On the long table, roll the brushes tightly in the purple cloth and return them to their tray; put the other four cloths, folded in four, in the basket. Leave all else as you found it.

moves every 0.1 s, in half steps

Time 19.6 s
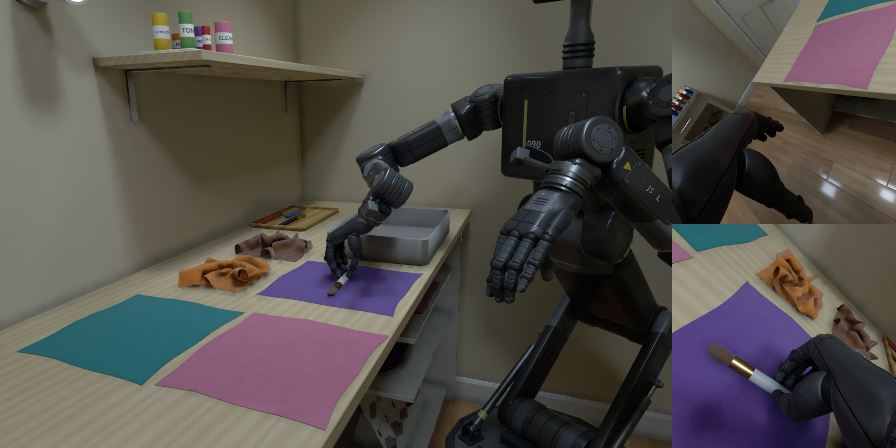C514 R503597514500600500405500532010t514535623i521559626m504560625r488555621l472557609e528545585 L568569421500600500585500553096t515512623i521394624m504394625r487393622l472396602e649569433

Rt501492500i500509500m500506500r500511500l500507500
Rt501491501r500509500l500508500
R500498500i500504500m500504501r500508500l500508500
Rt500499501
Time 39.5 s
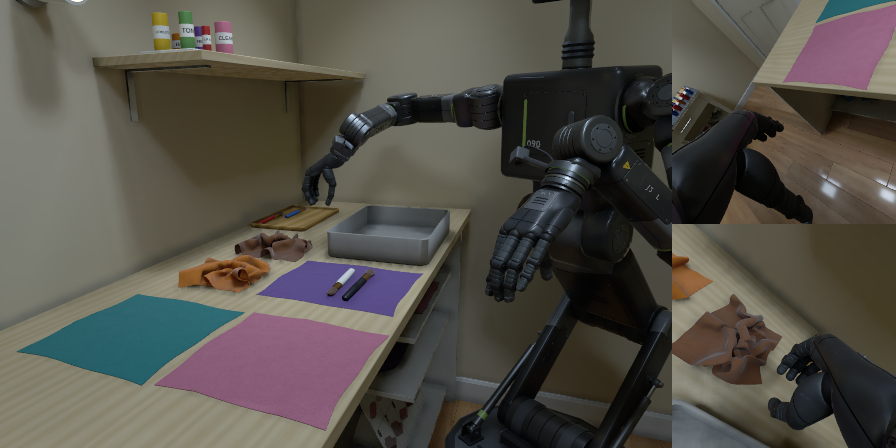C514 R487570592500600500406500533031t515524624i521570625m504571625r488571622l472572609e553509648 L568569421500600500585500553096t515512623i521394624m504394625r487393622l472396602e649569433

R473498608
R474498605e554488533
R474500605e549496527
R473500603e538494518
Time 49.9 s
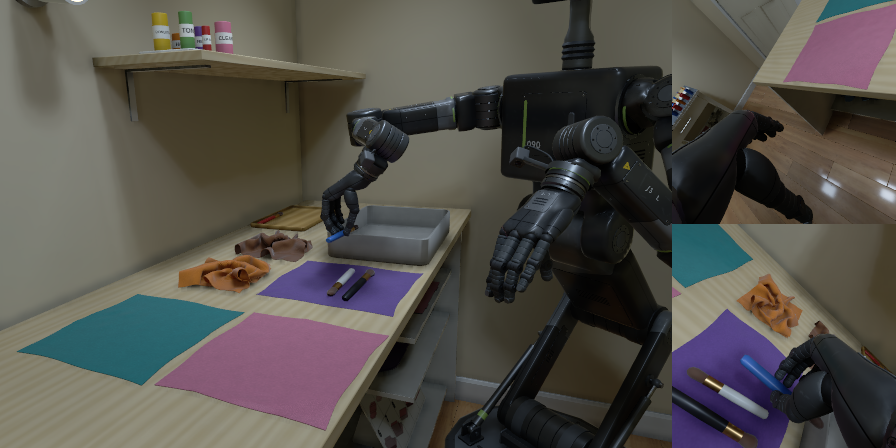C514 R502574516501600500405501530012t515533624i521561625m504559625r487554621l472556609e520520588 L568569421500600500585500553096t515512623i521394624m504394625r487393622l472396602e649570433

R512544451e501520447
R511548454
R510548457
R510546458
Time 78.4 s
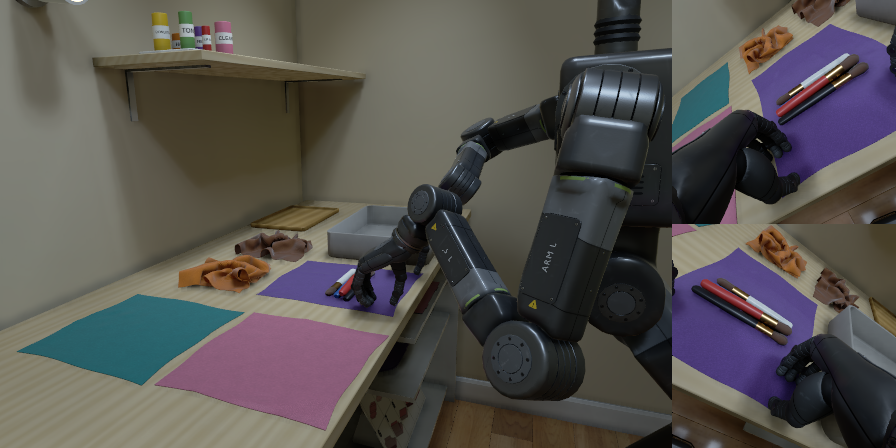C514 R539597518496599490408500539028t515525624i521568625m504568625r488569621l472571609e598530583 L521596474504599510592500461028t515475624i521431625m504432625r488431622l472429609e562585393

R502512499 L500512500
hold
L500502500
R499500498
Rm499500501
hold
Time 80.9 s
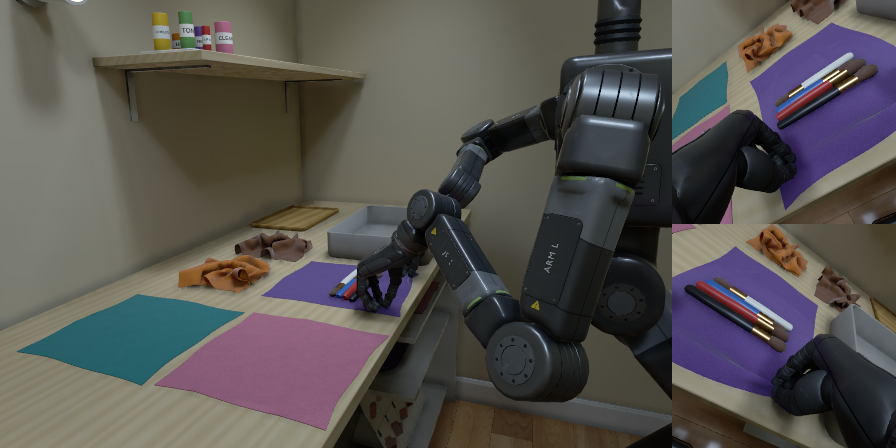C514 R539598518496599490408500539000t515538625i522551626m504554625r488555621l472554609e598531582 L521598475504599510592500461000t515461625i521450626m504447625r487449622l473446609e563585392

Rt500506500m500496501r500496500l500495500 Lt500495500m500504500r500505500l500505500
Rt500508499m500495500r500496500l500496500 Lt500494500m500504500l500505500
Rt500503499m500495500r500496500 Lt500493499m500504500
Rt500505498m500499500r500495500 Lt500493499m500504500
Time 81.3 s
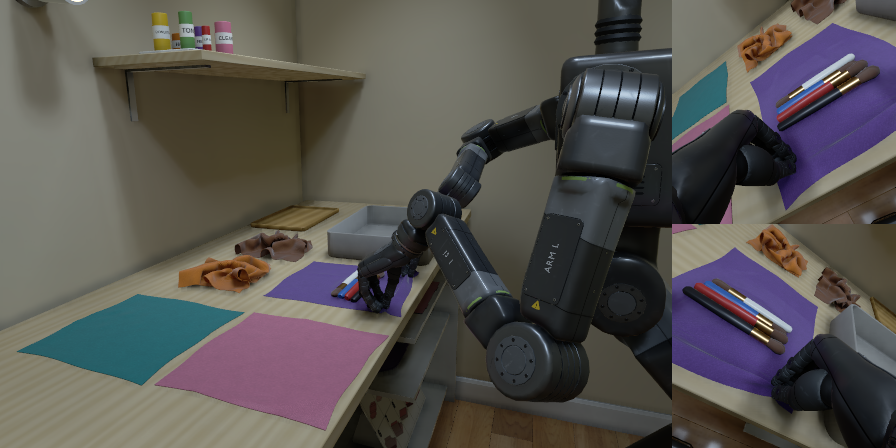C514 R539598518496599490408500539000t515539626i522551626m504550625r487550621l472549609e598531582 L521598475504599510592500461000t515459626i522450626m504452625r487453622l472451609e563585393

Rt501513496i498492497m500498499 L499502498t501489496i499505498m500501499
Rt502522492i498488495m500497498 Lt502481492i498510496m500503498
Rt503527489i498485494m500495497 Lt502476489i498514494m500504497
hold
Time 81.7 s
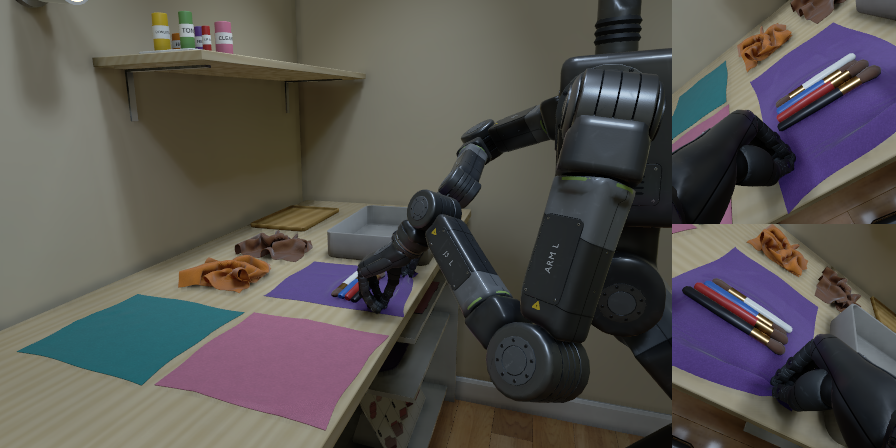C514 R539598518496599490408500539000t515541625i523550626m504550625r487547621l472549609e598531582 L521598474504599510592500461000t515456624i521448626m504452624r487453622l472452609e563585392

Lt503479491
Ri494488495
hold
hold
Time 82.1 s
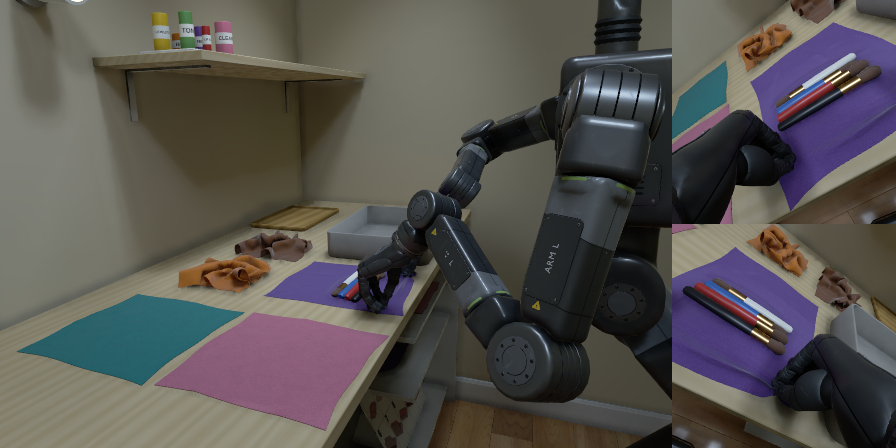C514 R539598518496599490408500539000t514542625i521550626m503550625r488547621l472549609e598531582 L521598474504599510592500461000t514455624i521448626m504452624r487453622l472452609e563585392

Rt504523490i498486494
hold
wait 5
L500496500
L502490499501500502500
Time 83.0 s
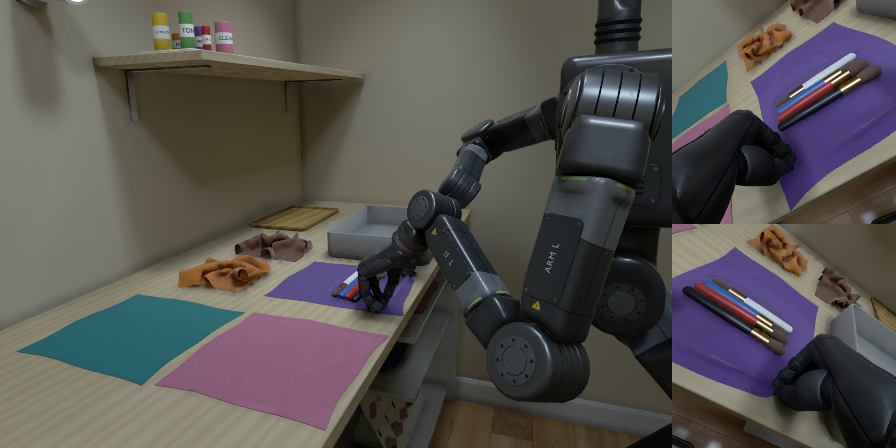C514 R539598518496599490408500539000t513542625i519552626m503550625r488547621l472549609e598531582 L521598474504599510592500461000t514455624i521448626m504452624r487453622l472452609e563585392

L502486499
L502486499502500504500
hold
hold
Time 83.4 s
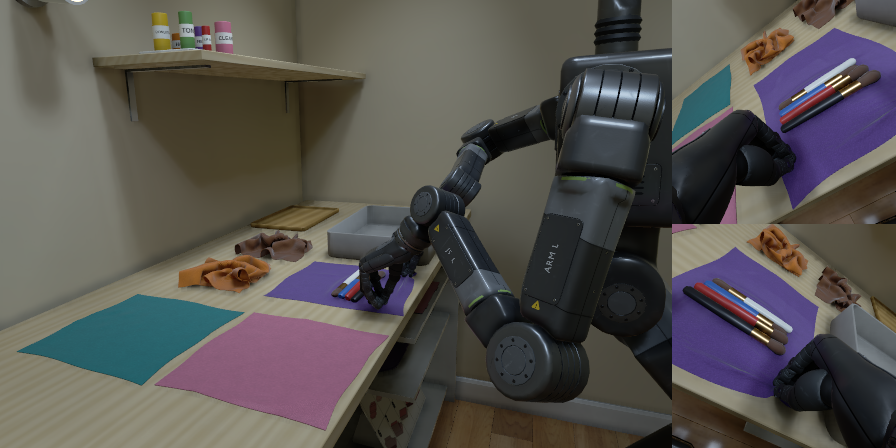C514 R539598518496599490408500539000t513542625i519552626m503550625r488547621l472549609e598531582 L521596474502599511592502461000t514455624i521448626m504452624r487453622l472452609e563585392

Lt501493498i499506498m501500500r500496500l500496500
hold
Lt501494498i499505498
Lt501498499i500503499m500499500
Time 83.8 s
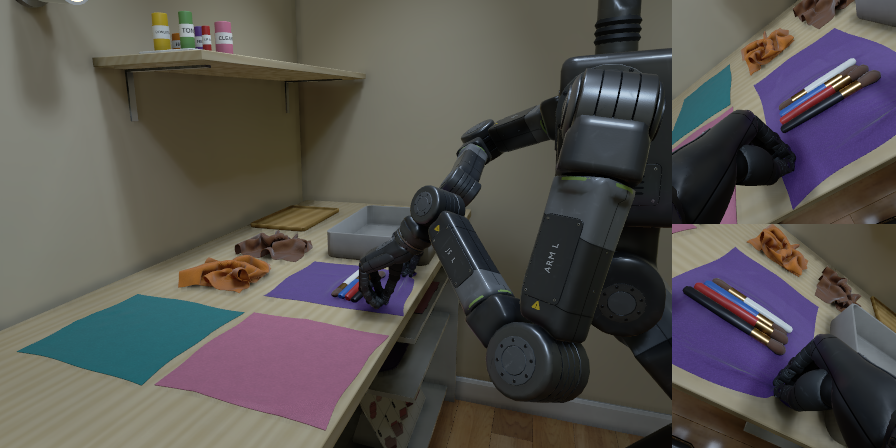C514 R539598518496599490408500539000t513542625i519552626m503550625r488547621l472549609e598531582 L521596474502599511592502461000t515457625i521448626m504451625r487449622l472448609e563585392

Lt500499499i500502499
L500498500t500498499
Lt500499499i500501499m500499500r500499500l500498500
L502498499t500506500i500495500m500493501r500493500l499494500
L504500498501500502500t500514500i501487500m500485501r500484501l500486500
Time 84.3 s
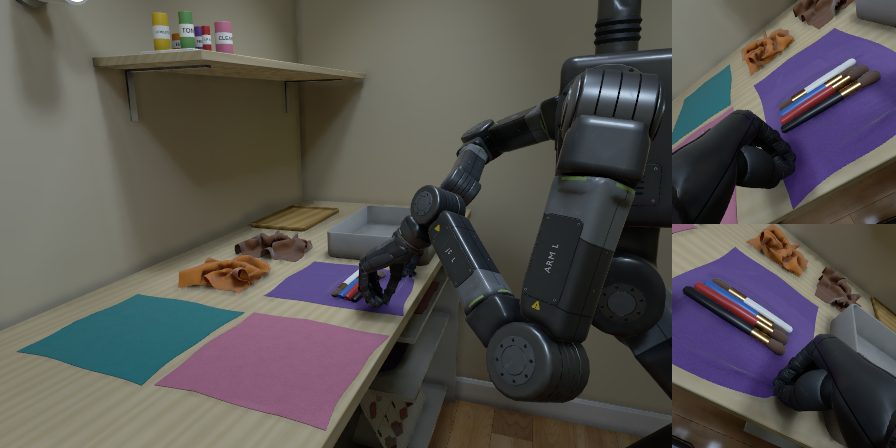C514 R539598518496599490408500539000t513542625i519552626m503550625r488547621l472549609e598531582 L522596474502599511592502461000t515459624i521447626m504448625r487447622l472445609e563585392

L504500498t500517500i500484501m500488500r500488500l500486500
L504500498502500504500t500512500i500489500m500489500r500492499l501489500
L506500498r500495499l501494500
L506500498502498504500
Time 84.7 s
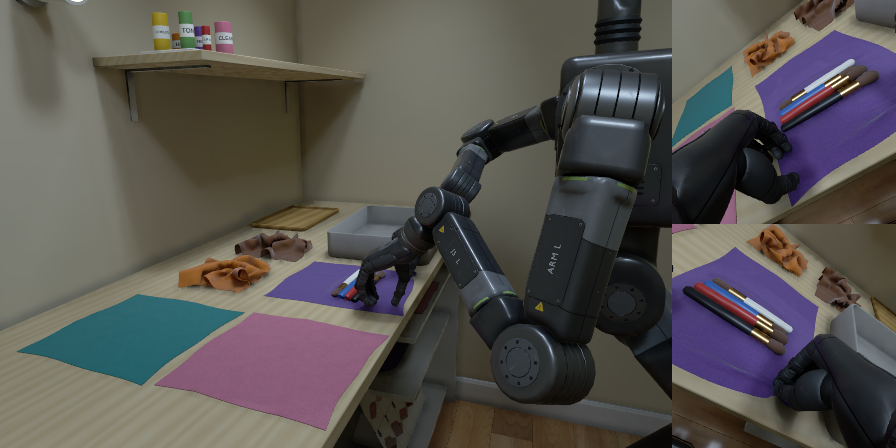C514 R539598518496599490408500539000t513542625i519552626m503550625r488547621l472549609e598531582 L522596474500599511592504461026t515474624i521432626m504434625r487434622l472431609e564585391

L504498498l500499500
L504498498501500502500
L504498498501500502500
L504500498501500502500
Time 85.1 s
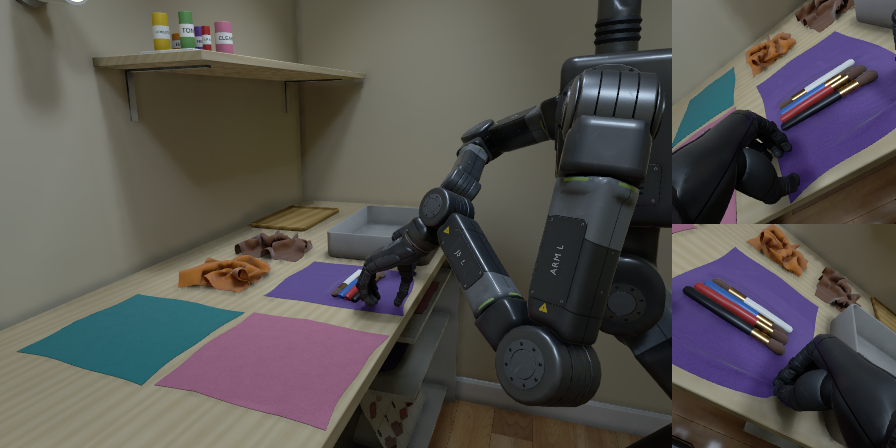C514 R539598518496599490408500539000t513542625i519552626m503550625r488547621l472549609e598531582 L523596473498599512592506461029t515475624i521432626m504432625r487431622l473429609e566586390

hold
hold
hold
L497504499
L497510499
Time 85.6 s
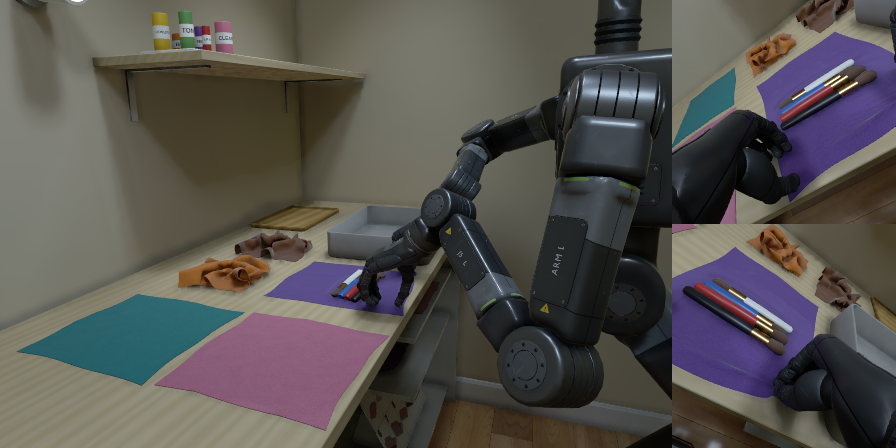C514 R539598518496599490408500539000t513542625i519552626m503550625r488547621l472549609e598531582 L523596473498599512592507461029t515475624i521432626m504432625r487431622l473429609e566586390

L500512500
L500512500
hold
hold
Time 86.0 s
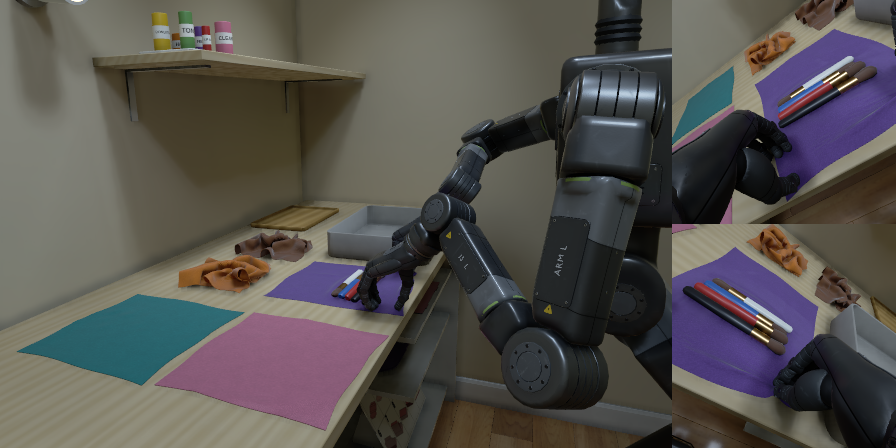C514 R539598518496599490408500539000t514542625i519552626m503550625r488547621l472549609e598531582 L523598473498599513592507461029t515475624i521432626m504432625r487431622l473429609e567586389

hold
Lt501499500i500502500m500501500l500501500
Lt500495500i500507500m500505500r500505500l500505500
Lm500505500
Li500507500m500505500r500505500l500505500
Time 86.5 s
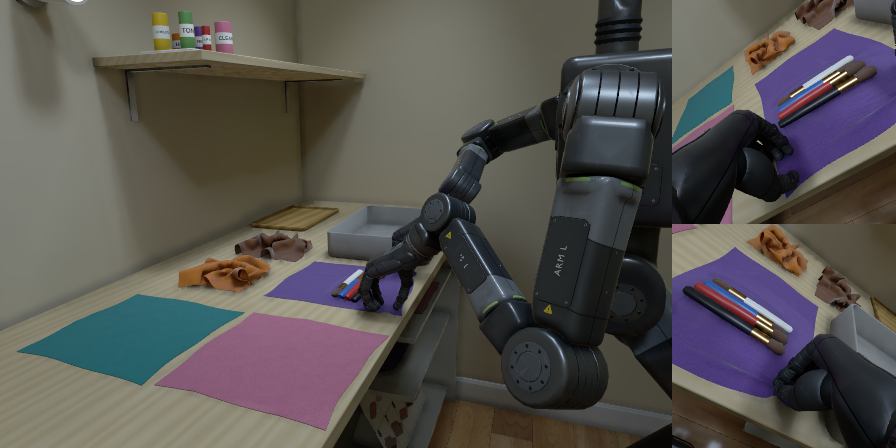C514 R539598518496599490408500539000t514542625i519552626m503550625r488547621l472549609e598531582 L523598473498599512592507461019t515471624i521438626m504436626r487435622l472434609e567586389

Lt500496500i500507500m500505500r500505500l500506500
Lt500496500i500507499m500505499r500505500l500506500
Lt500496500i500507499m500506500r500505500l500506500
Lt500496500i500506500m500505500r500505500l500506500
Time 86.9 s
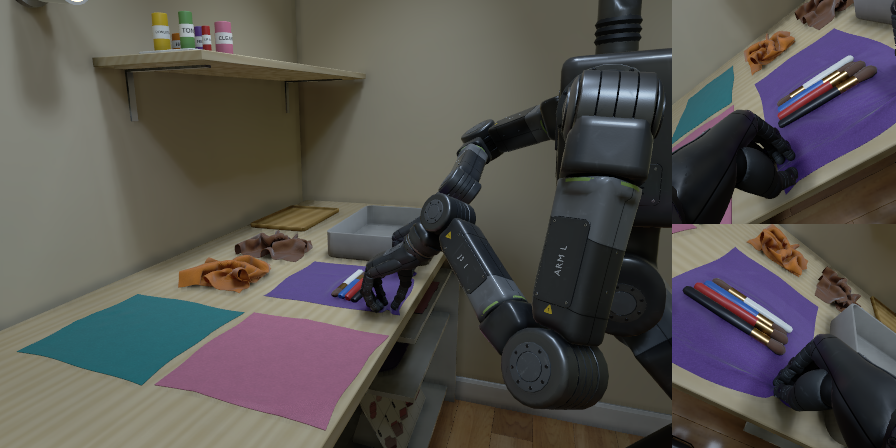C514 R539598518496599490408500539000t514542625i519552626m503550625r488547621l472549609e598531582 L523598473498599512592507461008t515467624i522446625m504443625r487441622l472441610e567586389

Lt500496500i500505500m500505500r500505500l500506500
Lt500496500i499506499m500505500r500505500l500506500
Lt500496500m500505500r500505500l500506500
Lt499495500i500503499m500505500r500505500l501505500
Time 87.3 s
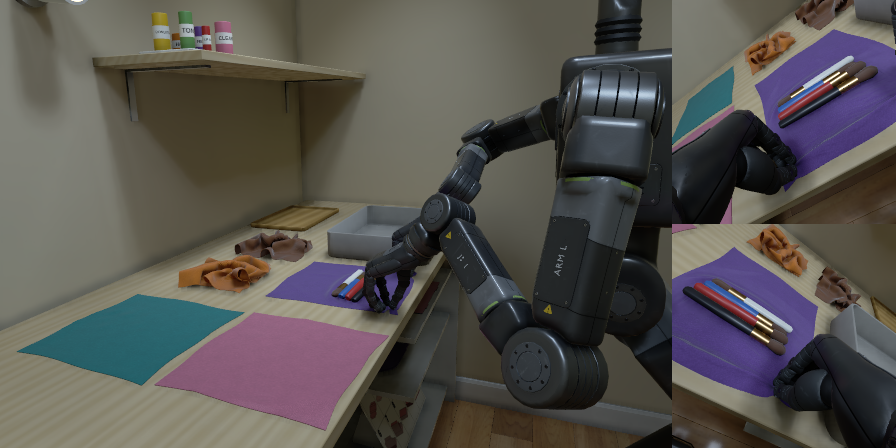C514 R539598518496599490408500539000t514542625i519552626m503550625r488547621l472549609e598531582 L523598473498599513592507462000t516464625i521452625m504447626r487448622l472449610e567586389

Lt499494500m500506500r500505500
Lt499493499m500502499r500505500
Lt499491499
Lt500492499
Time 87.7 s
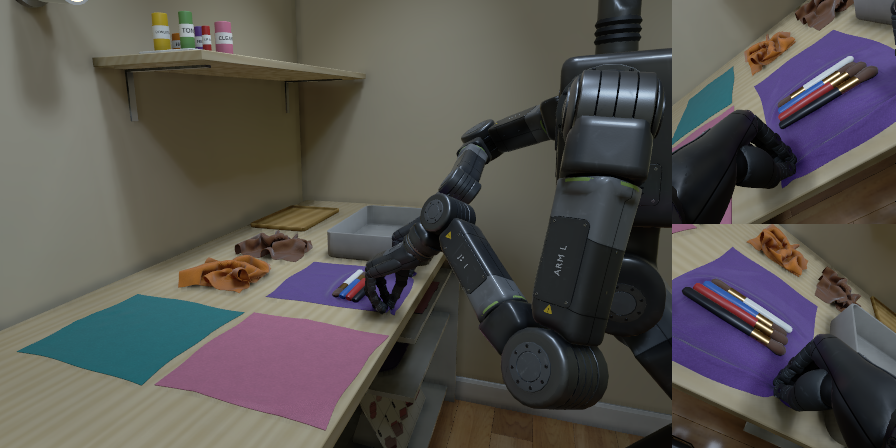C514 R539598518496599490408500539000t514542625i519552626m503550625r488547621l472549609e598531582 L523598473498599512592507461000t515460625i522452625m504450626r487453622l473451610e567586389

hold
Lt501493497i499503499m500502499
Lt501485494i498507497m500505498
Lt502478490i498512495m500507497
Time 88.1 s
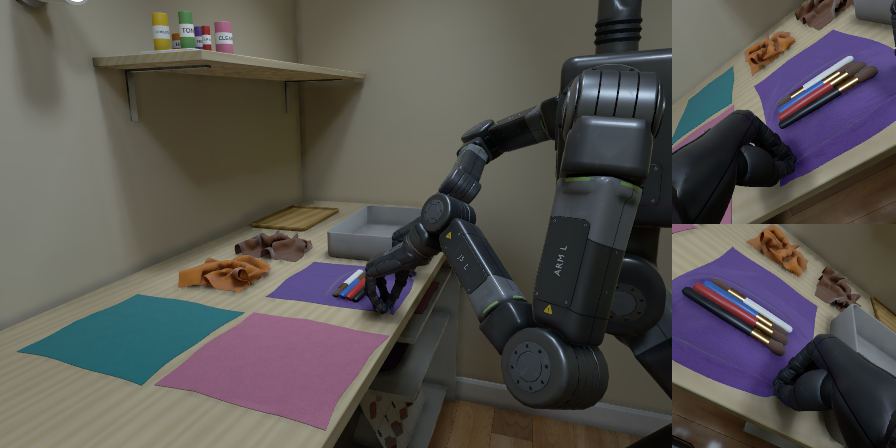C514 R539598518496599490408500539000t514542625i519552626m503550625r488547621l472549609e598531582 L523598473498599513592507461000t514457624i521450625m504449625r487454622l473451610e567586389

Lt503477490i499513495
hold
hold
Lm501507497
Li495508496
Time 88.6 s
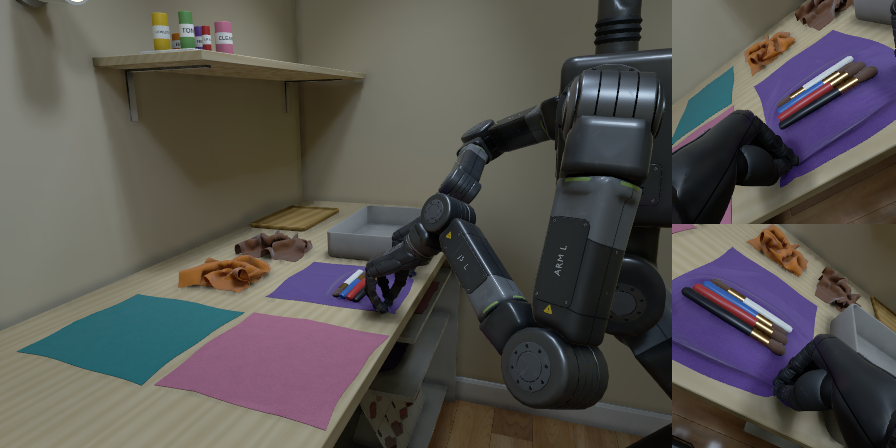C514 R539598518496599490408500539000t514542625i519552626m503550625r488547621l472549609e598531582 L523598474498599513592507461000t513453623i524455624m503450625r487454622l473451610e567586389

hold
Li497509496
Lt505483493
hold
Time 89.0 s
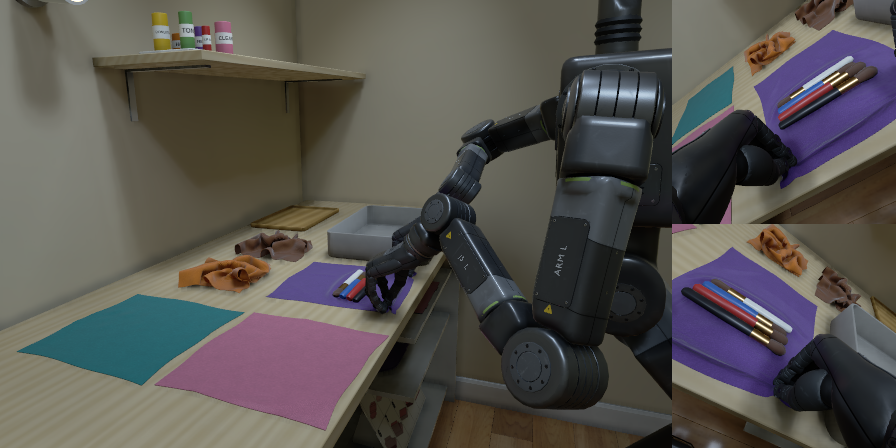C514 R539598518496599490408500539000t514542625i519552626m503550625r488547621l472549609e598531582 L523598474498599513592507461000t512452623i522454624m503450625r487454622l473451610e567586389

Lm502507497
hold
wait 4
R498496501 L496496502499500498500
R496490502 L493486503498500496500e481496511
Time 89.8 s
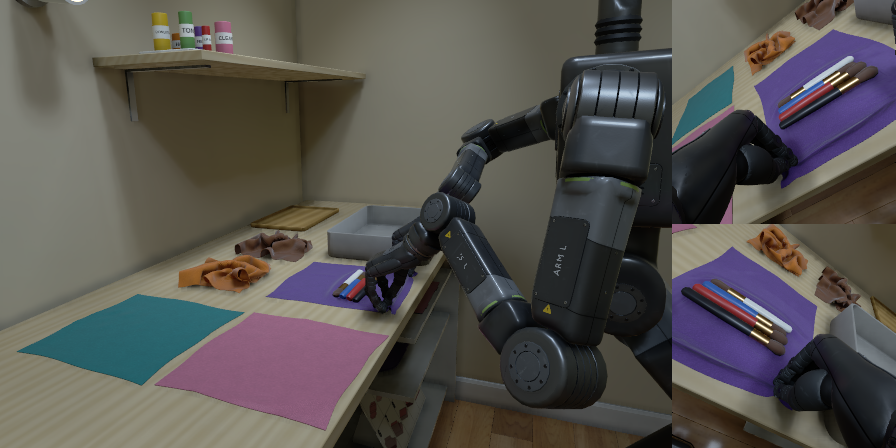C514 R539598518496599490408500539000t514542625i519552626m503550625r488547621l472549609e598531582 L523597474498599512592506462000t513451623i523454624m504449626r487454622l473451610e567586389

R493482503 L489478505498500494500
R493476503 L488474503497502493500
R491474504499500498500e495478504 L487472506496502491500
R487474506498500496500e493474503 L483472507496502491500
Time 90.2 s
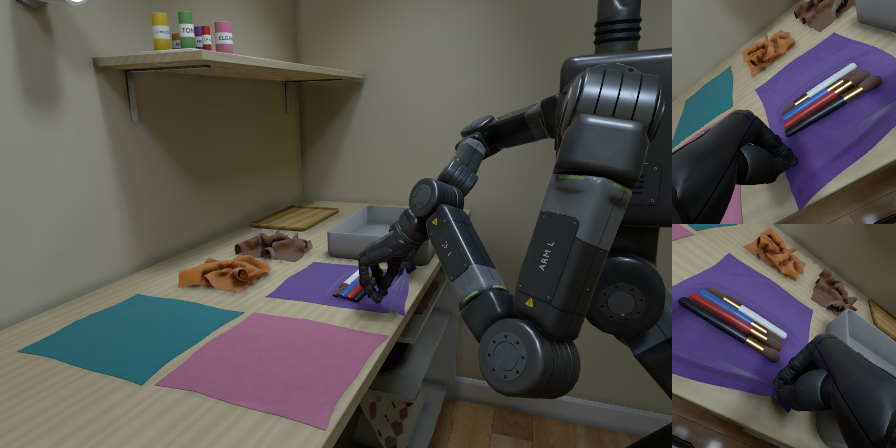C514 R538594519497599490408501539000t514542625i519552626m503550625r488547621l472549609e598528583 L521593474503599510592501461000t513450623i523454624m504449626r487454622l473451610e561585394

R482474508497500493500 L478474510495502489500
R478476510495498489500 L474476511494502487500t502506502i498497501m500500499r500498500l500499500
R474480511494498487500 L472478512494502485500i498495501r500496500l500496500
R474482511494498485500 L472482512494500485500r500496500
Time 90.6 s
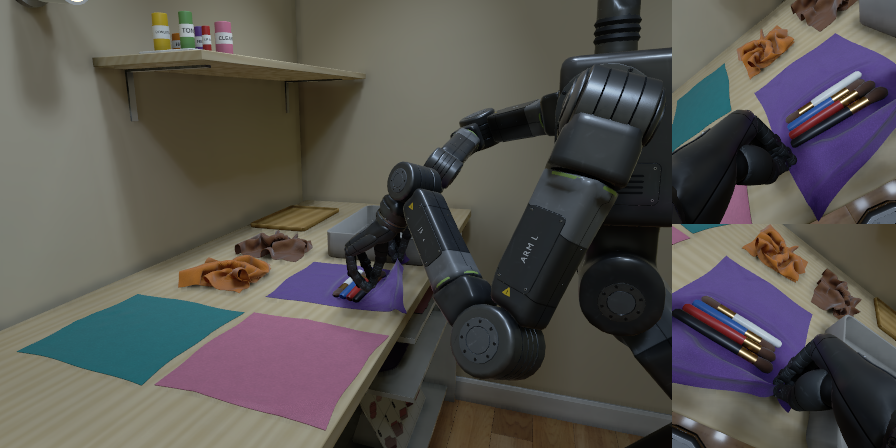C514 R533589521505599487408509538000t514542625i519552626m503550625r488547621l472549609e596523584 L516588477513599506591490460000t512452623i521452625m503448626r487451622l473449610e554583402

R478486510494498485500 L472484512494500487500
R479486507495498489500 L476486510494502487500t502504501i501498501
R481488506496500491500 L477486508495502489500t502505500i501497501
R483488507496500491500 L481488506496502491500i502497501m500501499
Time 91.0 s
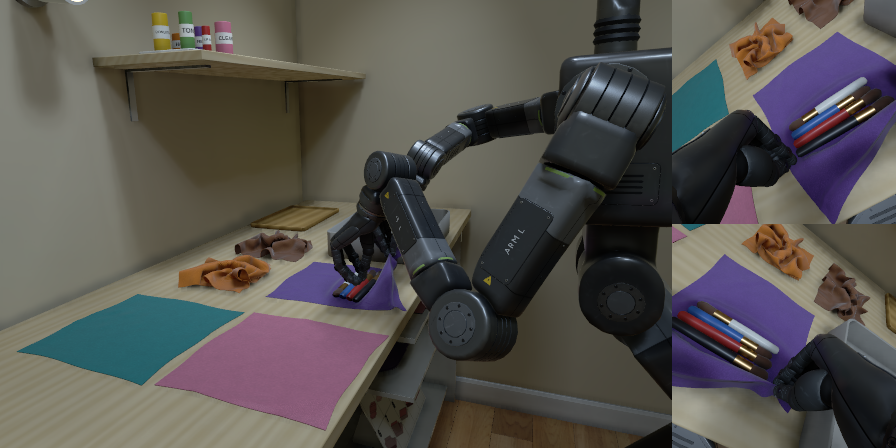C514 R529587523513598483409518537000t514542625i519553626m503550625r488547621l472549609e594520583 L511585479522598502589481459000t512452622i522452625m503448626r487449622l473447610e547580409

L489492505m500501500
Lt501502501i501497501m500501500
Lt501501500i501497501
L503498497t500502500
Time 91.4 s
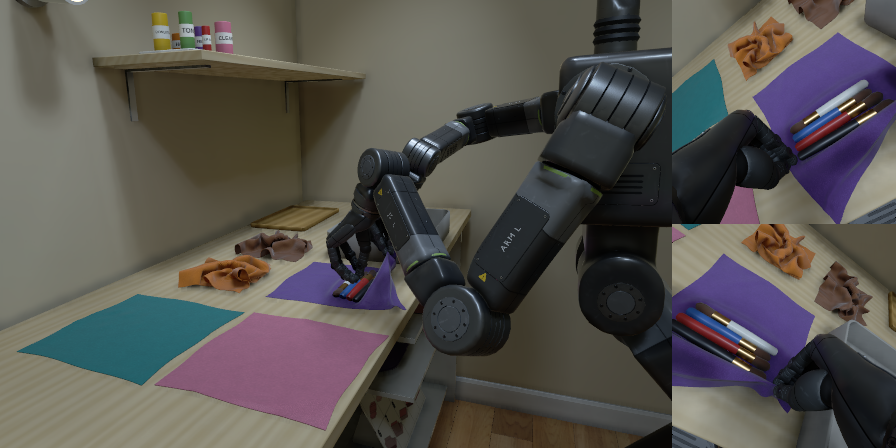C514 R529586523515597482409520536000t514542625i519553626m503550625r488547621l472549609e594519583 L510585479523597501589480459000t512453621i522453625m503448626r487449622l473447610e545579410

Lt500503500i501496501
Lt500502500i502496501
hold
L503498497m499500500
Lt499502500
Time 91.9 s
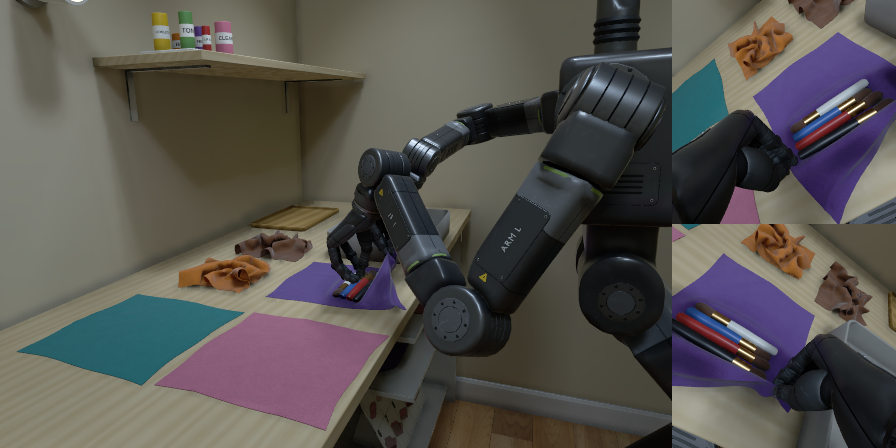C514 R529586523515597482409520536000t514542625i519552626m503550625r488547621l472549609e594519583 L510585479523597501589480459000t512454621i523454624m502449626r487449622l473447610e545579410

hold
hold
Li502494502
hold
hold
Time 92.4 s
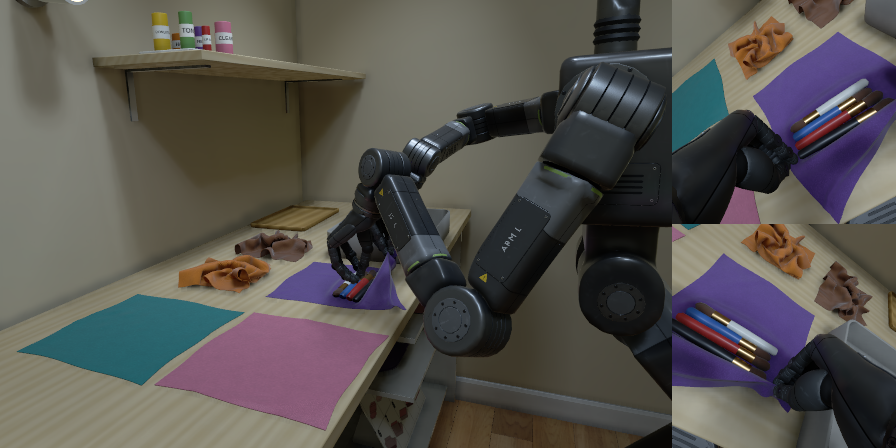C514 R529586523515597482409520536000t514542625i519552626m503550625r488547621l472549609e594519583 L510585479523597501589480459000t511454621i524452625m502448626r487449622l473447610e546579410

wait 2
Lm501500500
Li501498501
hold
Li500499500
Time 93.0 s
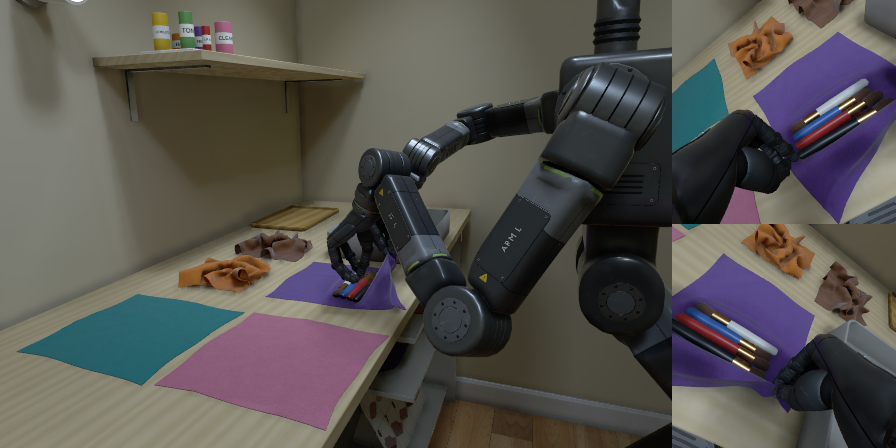C514 R529586523515597482409520536000t514542625i519553626m503550625r488547621l472549609e594519583 L510585479523597501589480459000t512455621i525449626m503448626r487449622l473447610e546579410

Li499501500
Li498501500
Lt498500501i498502500
hold
L502500499m500501499
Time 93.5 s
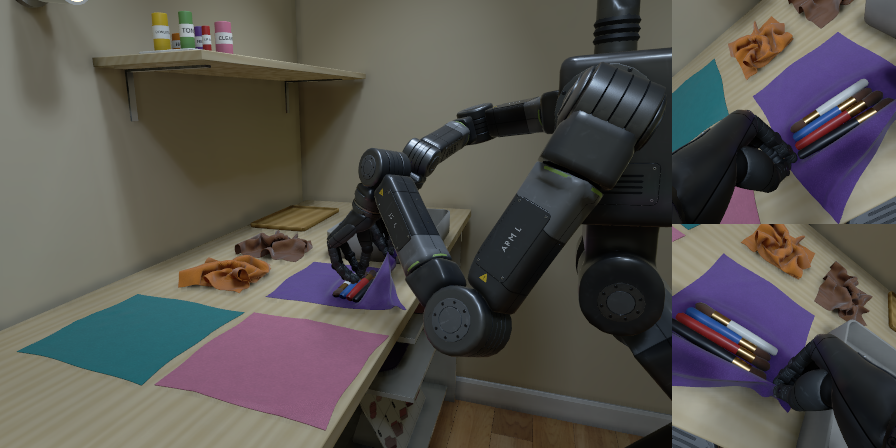C514 R529586523515597482409520536000t514542625i519553626m503550625r488547621l472549609e594519583 L510585479523597501589480459000t512454622i523450626m503448626r487449622l473447610e546579410

Lm500501499
hold
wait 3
Li499502500
Li499502499
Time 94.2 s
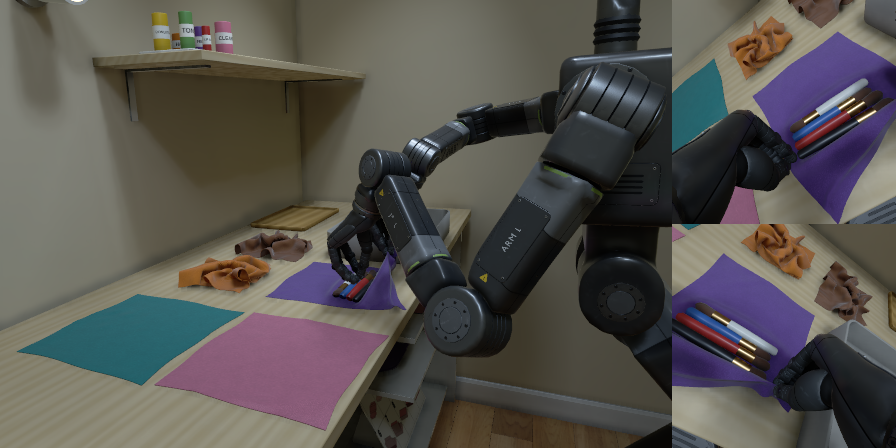C514 R529586523515597482409520536000t514542625i519553626m503550625r488547621l472549609e594519583 L511585479523597501589480459000t512454622i523449626m503448626r487449622l473447610e546579410

Li499503499
hold
hold
hold
hold
hold
hold
hold
hold
hold
hold
hold
Lm500501500
hold
hold
Lt499500499
hold
hold
hold
hold
hold
hold
hold
hold
hold
Lt500499500m501501499
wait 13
Li500499500m500501499
Lt499507502i501490503m500503498r500501499
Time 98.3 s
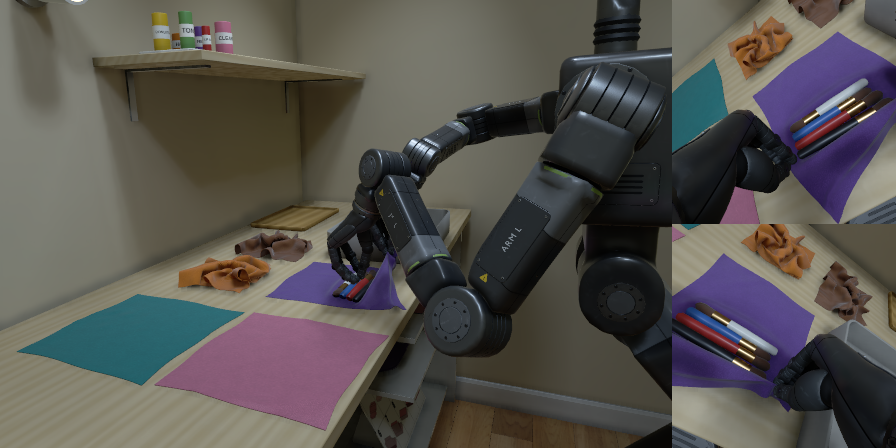C514 R529586523515597482409520536000t514542625i519553626m503551625r488547621l472549609e594519583 L511585479523597501589480459000t511455621i522451625m503448626r487449622l473447610e546579410

Lt499528504i499469504m501512481r502511488l503505496
Lt495539504i496453501m502512462r504517467l509516481
Lt496542500i494456497m501505459r503510453l508517462
Lt502535496i497474496m501496471r500498461l503505460
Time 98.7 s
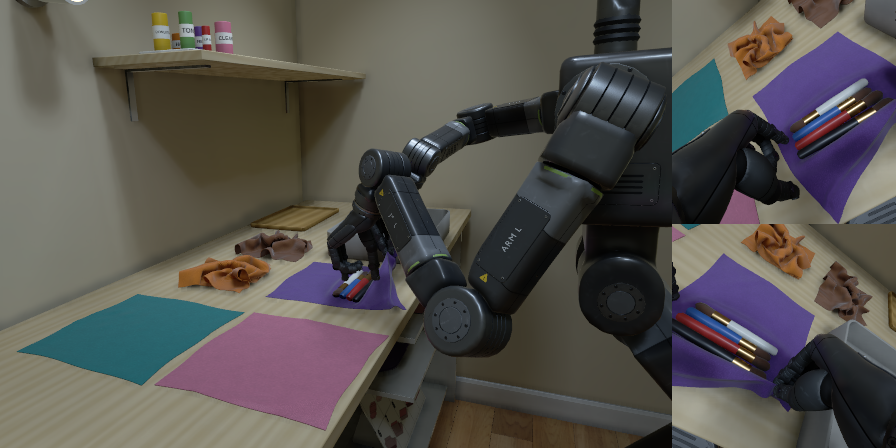C514 R529586523515597482409520536000t514542625i519553626m503551625r488547621l472549609e594519583 L511585479523597501589480459033t508486626i520416629m504461596r492465597l479460597e546579410

Lt505521496i499486496m500495487r499495482l499498474
Li498494498m500498494r499498496l499497490
Lt503503499r500500498
Li498498499m501500499r500500499l500500498
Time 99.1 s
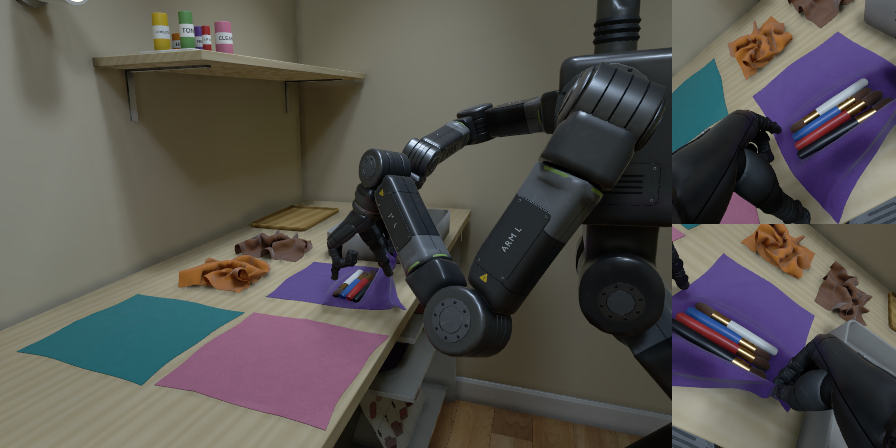C514 R529586523515597482409520536000t514542625i519553626m503551625r488547621l472549609e594519583 L511585479523597501589480459073t513513622i516395624m505456575r490461568l479462563e546579410

Lr500499499
Lt501500501
Lt501490502i500502501r499499499l500499498
L506500498501500502500t501484502i500507501
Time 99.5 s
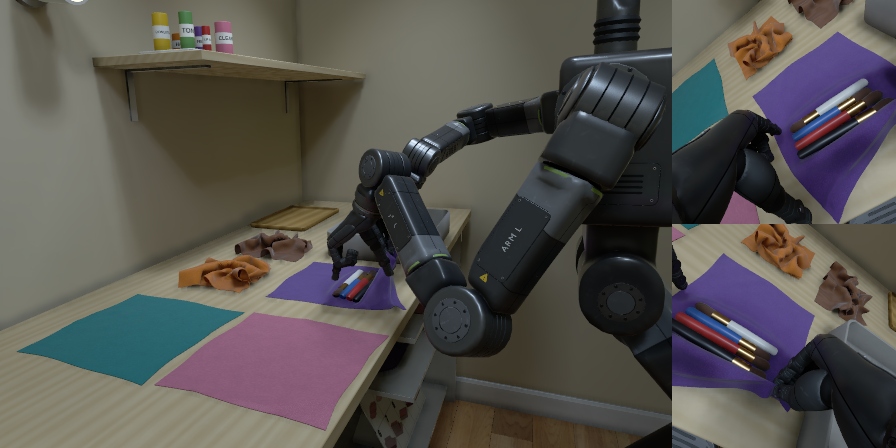C514 R529586523515597482409520536000t514542625i519553626m503551625r488547621l472549609e594519583 L511585479523597501589480459070t514511623i515397625m506456575r490461567l479461561e546579410

L509502496t501483502i500512501m500501500r500499499
L512504497502500504500t501487500i500512500
L512504497502500506500t500487500i499510500
L514506496501502506500t500487500i500510500
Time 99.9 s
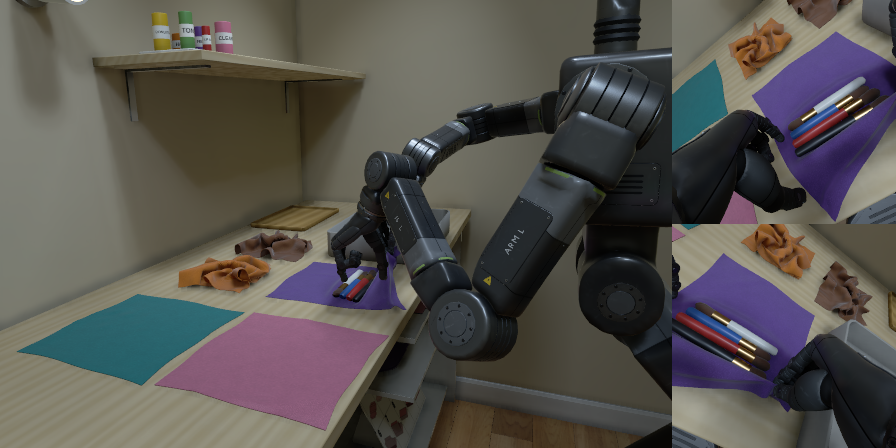C514 R529586523515597482409520536000t514542625i519553626m503551625r488547621l472549609e594519583 L512586479520598502589482459042t515491624i515412626m506457575r490460566l479461559e548580408

L515508495501502506500t500494500i500511500
L515508495502502506500t500497500i500510500
L517508495502502506500t500498500i500504500
L517508495503502507500i500503500
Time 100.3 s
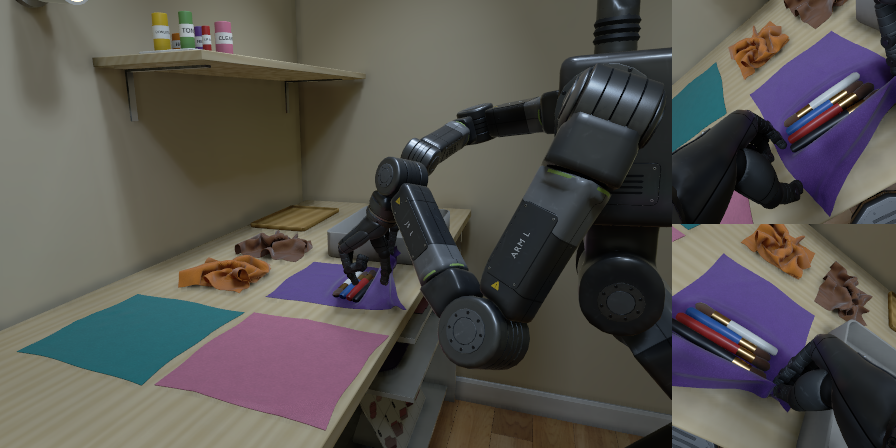C514 R529586523515597482409520536000t514543625i519553626m503551625r488547621l472549609e594519583 L515588478516599503589486458029t515484624i515423626m506457575r490460566l479461559e550582405

L517508495501502508500t500500499i500504500
L518508497503502507500t500495499i500508498m500500498r500500499l500500499
L517508495503502507500t500499500i500500499m500499500r499500500l500501500
L517510495502502506500i500497500l500500501
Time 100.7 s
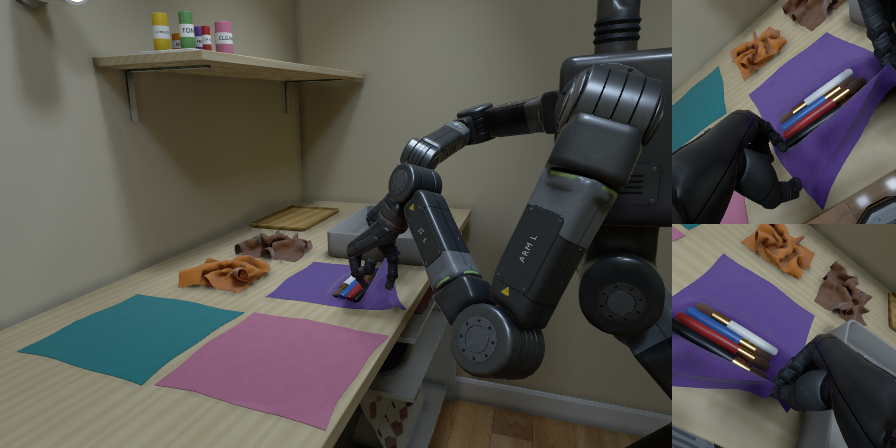C514 R529586523515597482409520536000t514543625i519553626m503551625r488547621l472549609e594519583 L518590478511599504589492456023t515481624i515429625m506457573r490460566l479461559e554583402

L515508495501502506500m500500501r500500501l500500501
L516508497501500506500
L515506495502500506500
L514506496502502506500
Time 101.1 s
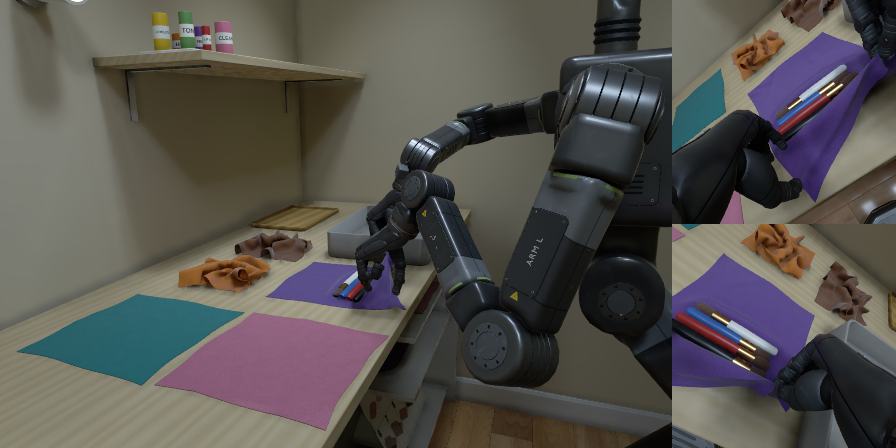C514 R529586523515597482409520536000t514543624i519553626m503551625r488547621l472549609e594519583 L521592477507600505589496456026t515482624i515425625m506457574r490460566l479461560e557584399

L512506497502502506500
R499498498 L512506497
L512506497502500504500
hold
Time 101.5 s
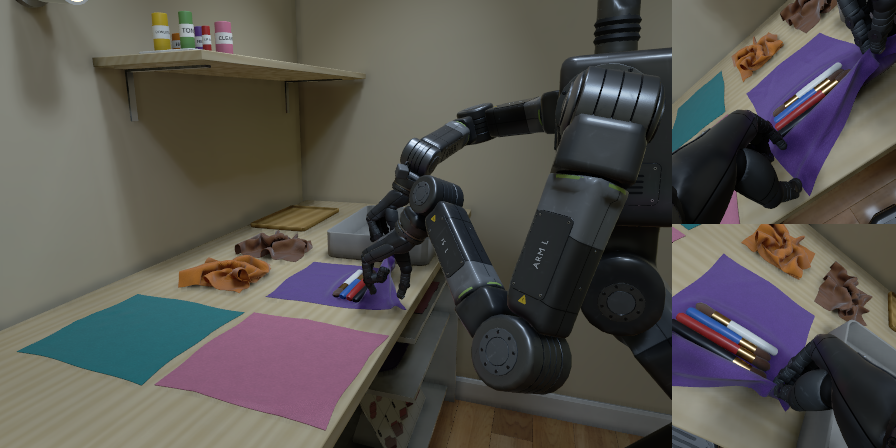C514 R529586523515597482409520536000t514543624i519553626m503551625r488547621l472549609e594519583 L524593477504600506589499455026t515482624i515425625m506457574r490460566l479461560e560585396

hold
hold
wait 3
L499502498501498502500
L499508498501494502500
